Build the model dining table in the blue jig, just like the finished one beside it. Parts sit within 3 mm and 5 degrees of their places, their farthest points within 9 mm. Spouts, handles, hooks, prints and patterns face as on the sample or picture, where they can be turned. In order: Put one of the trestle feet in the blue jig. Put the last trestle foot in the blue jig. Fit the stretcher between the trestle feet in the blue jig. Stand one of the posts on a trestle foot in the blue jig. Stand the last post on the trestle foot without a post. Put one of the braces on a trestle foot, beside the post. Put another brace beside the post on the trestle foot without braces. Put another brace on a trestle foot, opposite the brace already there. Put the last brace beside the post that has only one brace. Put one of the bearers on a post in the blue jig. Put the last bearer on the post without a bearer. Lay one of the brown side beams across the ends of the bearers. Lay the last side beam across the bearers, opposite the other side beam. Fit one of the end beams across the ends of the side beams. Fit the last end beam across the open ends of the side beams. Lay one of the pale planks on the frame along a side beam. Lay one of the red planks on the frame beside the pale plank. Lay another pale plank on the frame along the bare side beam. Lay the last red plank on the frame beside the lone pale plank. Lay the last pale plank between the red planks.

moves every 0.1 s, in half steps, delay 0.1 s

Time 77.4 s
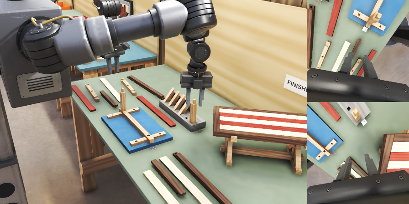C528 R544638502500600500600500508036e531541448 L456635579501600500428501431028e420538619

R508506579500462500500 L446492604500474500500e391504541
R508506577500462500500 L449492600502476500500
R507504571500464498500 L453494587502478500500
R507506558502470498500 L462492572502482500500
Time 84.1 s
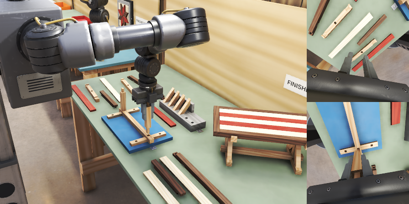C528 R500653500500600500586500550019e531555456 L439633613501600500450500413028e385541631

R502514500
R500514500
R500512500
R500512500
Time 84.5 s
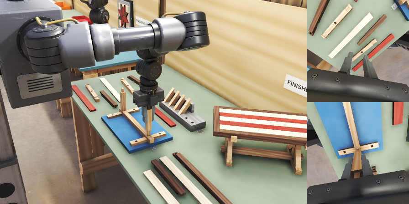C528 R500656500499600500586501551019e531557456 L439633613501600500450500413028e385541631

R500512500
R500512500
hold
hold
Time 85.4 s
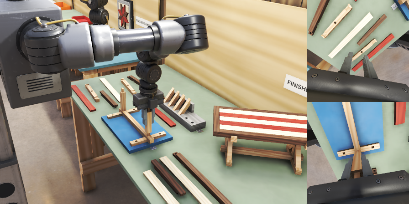C528 R500660500500600500586500551019e531560457 L439633613501600500450500413028e385541631

R500528500
R500524498
R500516498
hold
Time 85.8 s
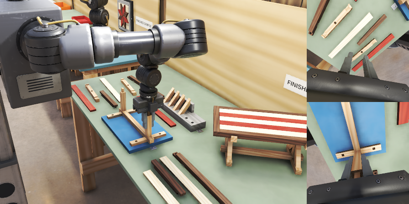C528 R500663500500600500586500551019e531562457 L439633613501600500450500413028e385541631

hold
R500504500500500500500
R500502500500500500510e500496502
R500500500500500500509e500492502
hold
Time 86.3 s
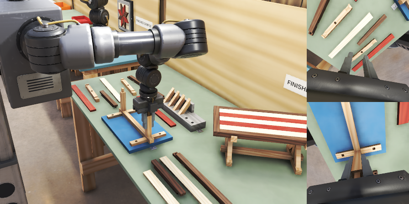C528 R500663500500600500586500551019e531562457 L439633613501600500450500413028e385541631

hold
hold
hold
R500488500 L507502495502498500503
R500478500 L518506491502494498500
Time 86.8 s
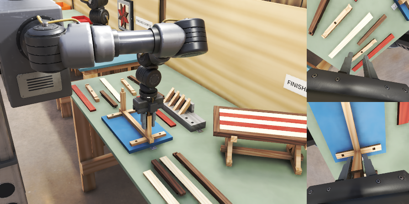C528 R500662500500600500586500551028e530561457 L439633613501600500451500413028e385541631

R500462500 L536510480503488496500
R500454498 L552514473503482494500
R502446500 L571520460503476493503e576504486
R500448498 L586524455504470491503e592508479
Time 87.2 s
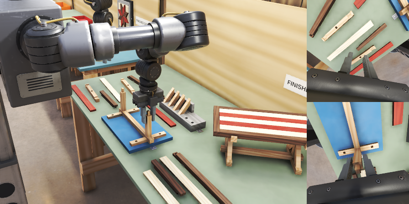C528 R500655500500600500586500551028e531556457 L446635609503600502459503409028e392541630

R500446500 L595526449504466491503e601510472
R500448498 L599528447502466488500e600518468
R502448498 L600528445503466486500e596520463
R503450494 L600528445503466486500
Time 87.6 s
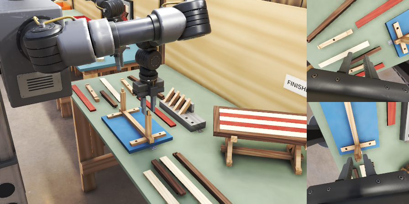C528 R500643500500600500586500551028e530546455 L468641598510599506483508402031e415544623

R512462482500506500500 L599528447503466486500
R523474464500510500500 L599528447501466486500
R539486442500516502500 L600528445501466486500
R552490426500520502500 L600526445501466486500
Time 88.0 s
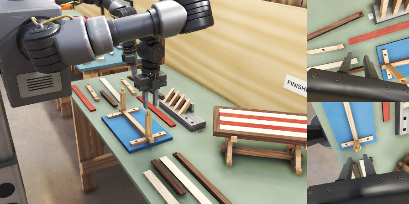C528 R503638495500600500588500547028e531542450 L484646589516598509504509400031e429549616

R561492412500524500500e514492391 L600526445501466486500
R565492404500526500500e508492383 L600528445499466486500
R565492402500526500500e500494380 L597526449499468486500
R567492403498526500500 L593526450499468486500
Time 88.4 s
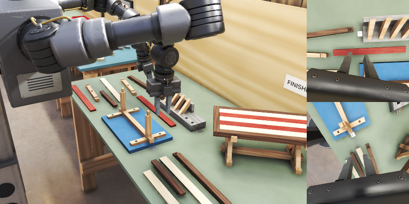C528 R515636478499600501595500532028e534541429 L504652578522597513528507404031e444556603

R567492403498526500500 L583522457499472486500
R564492406500526500500 L572520463498476487500
R559492411500524500500 L558516472498480489500
R553492422500522500500 L545514476498484491500
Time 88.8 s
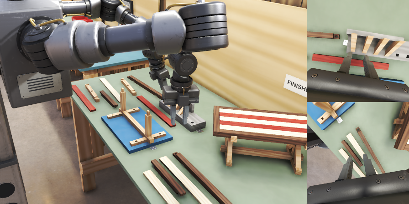C528 R528634459499600501599501515028e532541406 L520656569527595517546503411031e455563590

R542494437498518500500 L529512487499490494500
R536494452498514498500e484498454 L516512493
R524496468498510498500e489496471
R516496481
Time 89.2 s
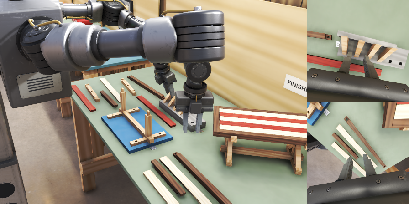C528 R537633447500600500600500504028e528543392 L525658566529594518551500414031e459567583

hold
R503500496
R500500500500500500500
hold
hold
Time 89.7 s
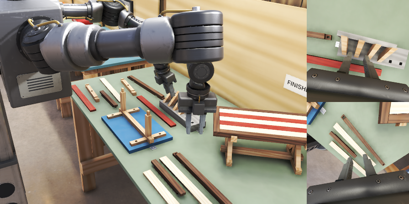C528 R538633445500600500600500502028e527542390 L526658567529594518551500414031e459567583

hold
L500500500
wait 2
L502508502
L506520503500500498500
L509532506
R500500502 L511538506
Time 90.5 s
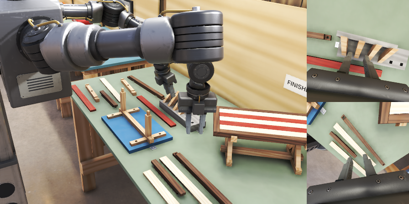C528 R538633445500600500600500502028e527542390 L526661567530594518551500414031e459569582

L513542508
L513538507500502500500
L509530506
L506520503
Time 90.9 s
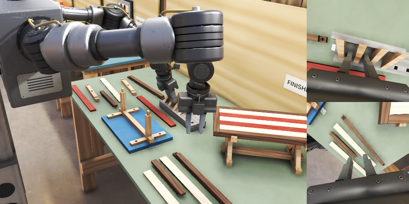C528 R538633445500600500600500502028e527542390 L528668568530594518551500414031e459574580

L502512502
hold
hold
L500498500500500500469
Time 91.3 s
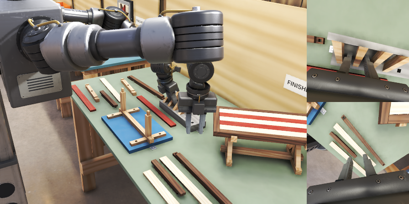C528 R538633445500600500600500502028e527542390 L529671569530594517550500414031e460576579

hold
hold
hold
hold
hold
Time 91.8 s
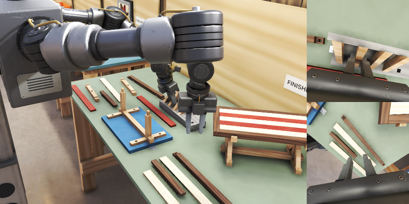C528 R538633445500600500600500502028e527542390 L529671569530594517550500414015e460576579

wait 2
L500492500
L500480500
L500460500e500466508
L500446500e497456514
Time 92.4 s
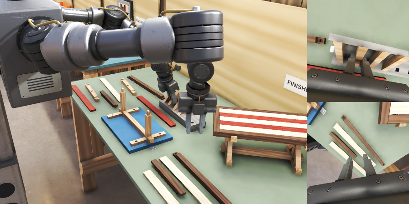C528 R538633445500600500600500502028e527542390 L529668569530594517550500414015e460575579

L498442500e497456514
L498450500e496464511
L500462500
L500476502
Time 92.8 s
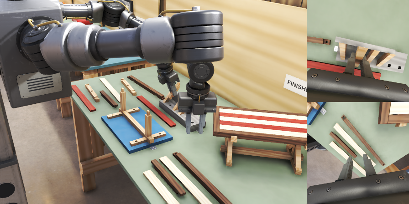C528 R538633445500600500600500502028e527542390 L529658569530594517550500414015e460567582

hold
hold
L500500500
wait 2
L491494496
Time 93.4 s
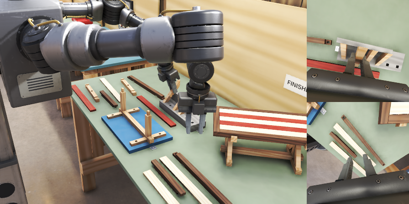C528 R538633445500600500600500502028e527542390 L529656569530594517550500414015e459565582

L477488492
L454478485
R498498500 L435470480
L414460472
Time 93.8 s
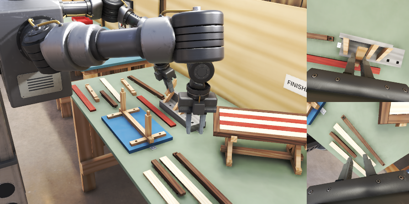C528 R538633445500600500600500502028e527542390 L524653567530594517550500414015e458563585

L400456467
L395452464e476452532
L393452464e483432517
L395450464e490414498
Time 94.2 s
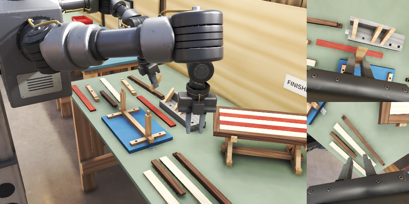C528 R538633445500600500600500502028e527542390 L505644561531594517550499413015e453556593

L393452464e494412487
L393458464e499414473
L396464466e503424464
L406478470e507446465
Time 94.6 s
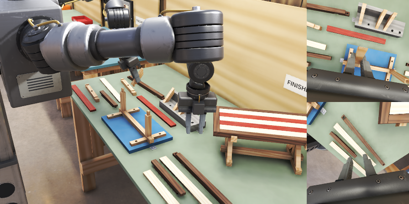C528 R538633445500600500600500502028e527542390 L484635554531594517550500413015e451540592

L419492475e510472469
L435506480
L446514482
L452528483e527502452
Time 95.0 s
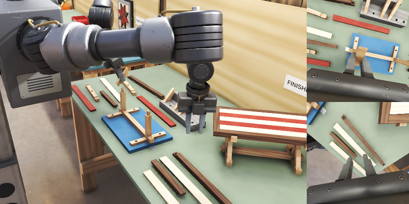C528 R538633445500600500600500502028e527542390 L469634549530594517550500414015e453532586

L456542484e534512447
L468558488e534542458
L481572492e530574479
L492590499e524594492
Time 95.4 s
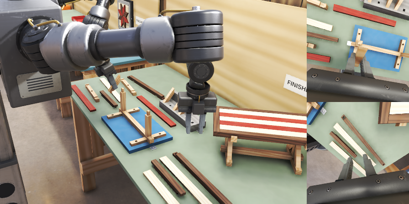C528 R538633445500600500600500502028e527542390 L462643546530594517550500414015e459536577

L498594502e513604507
L498584502e503604517
L498566502e497582518
L498544500
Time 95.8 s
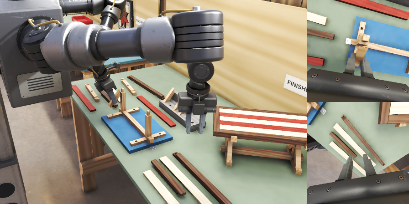C528 R538633445500600500600500502028e527542390 L461660546529594517550500414015e462556577

L500528500
L500514498
hold
hold
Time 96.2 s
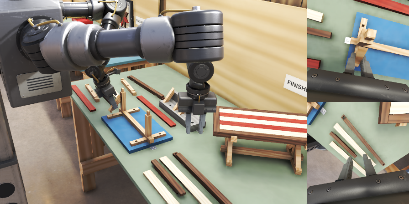C528 R538633445500600500600500502028e527542390 L461666546530594517550500414015e461563579

hold
L502504502
L506510503500498500500
L505516505
L505516505
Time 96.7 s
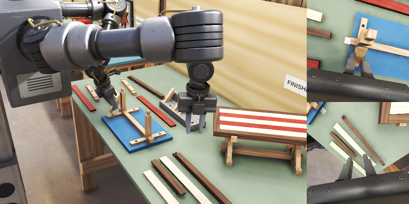C528 R538633445500600500600500502028e527542390 L462666546530594517551500414015e461564579

L502514502
L502512500
L500514500
L498516500
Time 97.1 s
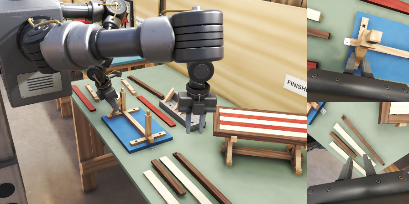C528 R538633445500600500600500502028e527542390 L462669547530594518551500414015e460567580

L498518500
L500516500
L500512500
hold
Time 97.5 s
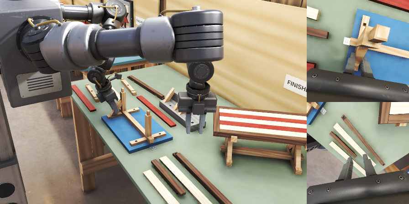C528 R538633445500600500600500502028e527542390 L462672547530594518551500414015e460570581

hold
hold
L500502500
L500500500500500500510
L500500500500500500509
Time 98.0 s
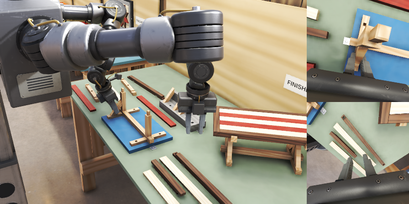C528 R538633445500600500600500502028e527542390 L462672547530594518551500414015e460570581

hold
hold
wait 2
R500502510500504500503 L500488500
R500506522500506498500 L498474500
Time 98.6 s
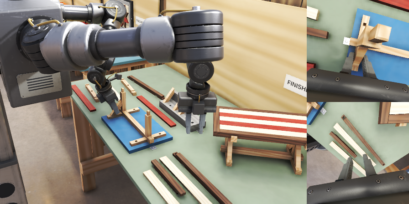C528 R538633445500600500600500502028e527542390 L462672547530594518551500414024e460570581

R498510542503512496500 L500458500
R499514561503518494500 L500450502
R498520585505526493500 L500446502
R499524602505530493500 L498446500
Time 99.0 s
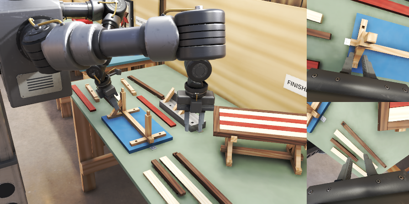C528 R538635453502600501600498494031e529543396 L462665547530594518551500414024e460563580

R497526611508532491500 L497446504
R497526615508534491500e517512603 L496448509e495440507
R497526615510534492500e513516606 L491456525497500504500e475448536
R499526616510534492500e507518605 L483466546497498506500
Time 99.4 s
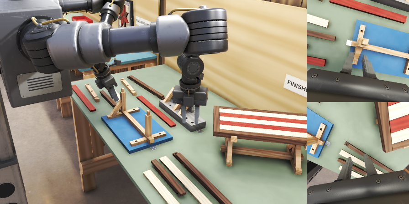C528 R538640473508600504596494473031e534546415 L462654547530594518551500414024e460552580

R499526616512534492500 L474470572494498509500
R498528620512534492500 L464472593492500513500
R496528617512534492500 L459470608491500515500
R496526617512534492500 L457470612491500515500
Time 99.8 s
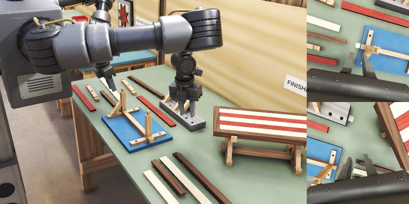C528 R538645496514599509587492451031e535550436 L458648560524596515552500414024e447545599

R497524615513534494500 L459468612491500515500e341474609
R499526612513534494500 L459468610491500515500
R500526610513532494500 L459468610491500515500e344498572
R500526610514530492500 L459468610491500515500e358506553
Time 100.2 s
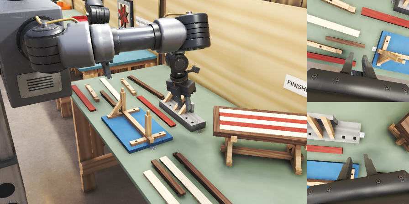C528 R537651519521597512572493431031e531557456 L449642582515599509552500414024e416541622

R499522602513528494500 L460470606493500513500
R498520587511524496500 L463474597493502513500
R502514567511520496500 L469476578494500511500
R501514551509516496500 L478480561496500509500
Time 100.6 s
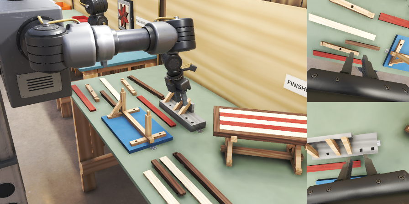C528 R537655539526595515557497418031e523564473 L442636603506600503551499414024e392541630

R502512533507510497500 L484486540499500506500
R501512518 L491492527499500504500
R503506507
R500502502500500500500
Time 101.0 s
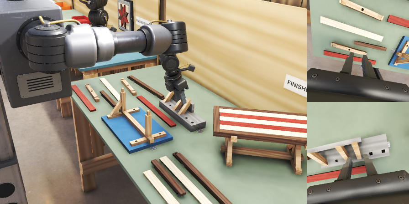C528 R537658547529594517551500414031e519568480 L438633612501600500551500414024e385541631

hold
hold
hold
hold
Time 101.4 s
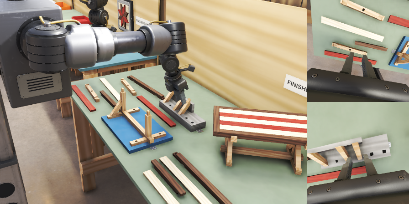C528 R537658547529594517551500414031e518568480 L438633613501600500551500414024e385541631

R504510501
R508520501
R510532502 L500500500
R511538504
R513542507
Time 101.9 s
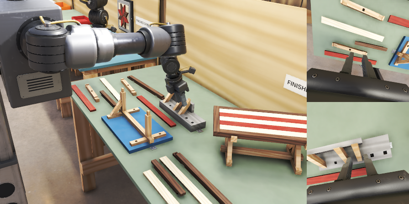C528 R538662548529594517551500414031e518570481 L438633613501600500551500414024e385541631

R513540507
R509530506502500498500
R506520503
R504508501
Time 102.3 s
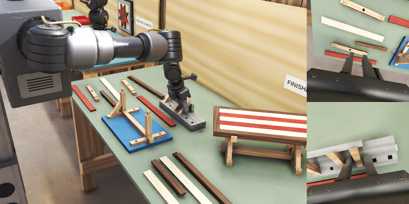C528 R540669549529594517551500414031e515576483 L438633613501600500551500414024e385541631

R502502500
hold
R500500500500500500469
hold
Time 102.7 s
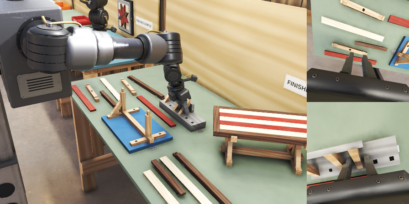C528 R541671549530594518551500414030e515577483 L438633613501600500551500414024e385541631

hold
hold
hold
hold
R500490500
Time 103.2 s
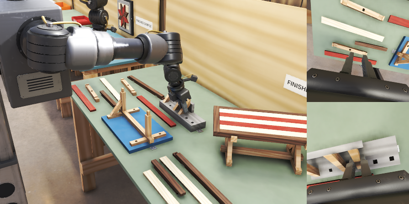C528 R541671549530594518551500414015e515577483 L438633613501600500551500414024e385541631

R500480500
R500460500
R500446498
R500442500e508452500
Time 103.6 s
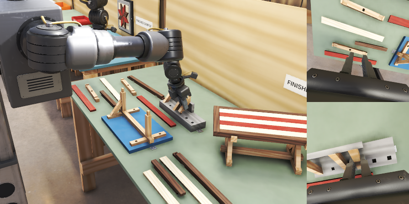C528 R541666549530594518551500414015e516575482 L438633613501600500551500414024e385541631

R498448500e506458499
R498462500
R498476500
hold
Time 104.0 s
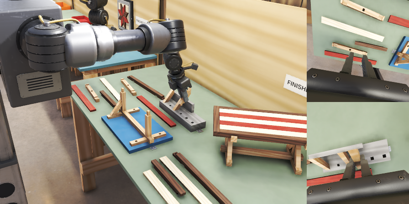C528 R540656549530594518551500414015e518567481 L438633613501600500551500414024e385541631

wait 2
R500500500
hold
R497498495
R490494488
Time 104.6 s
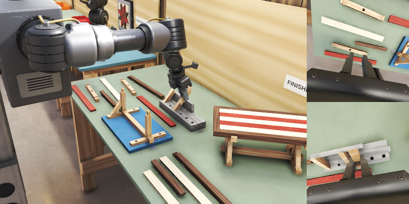C528 R540656549530594518551500414015e518566481 L438633613501600500551500414024e385541631

R479486474
R463478458
R448468441
R436462427
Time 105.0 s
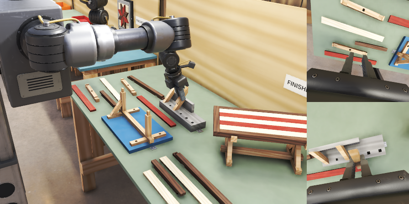C528 R534652542530594518551500414015e522563474 L438633613501600500551500414024e385541631

R428456419e525460452
R426456417e517444464
R426456417e506424477
R426458415e499418484
